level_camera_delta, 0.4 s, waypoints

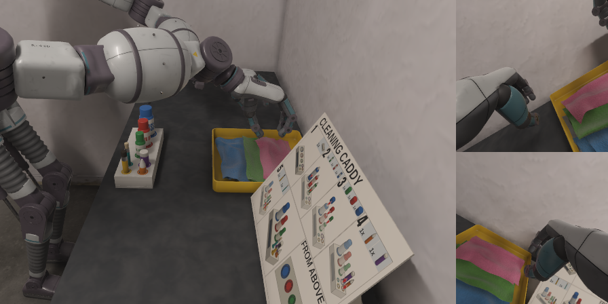R 138 440 809, 24 97 1, 97 -24 2, 36, tips 21 30 153, 30 86 155, 6 86 154. L 129 498 1089, 55 84 2, -84 55 -2, 35, tips 21 -30 153, 30 -85 154, 6 -85 155. Base. Camera 611, 3 54 84, 100 -6 0

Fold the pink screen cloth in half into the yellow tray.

R529523496500500505487t501507500i500494499m500496500 L523492467499500517489t501491498i500506499m500505498 B500500500
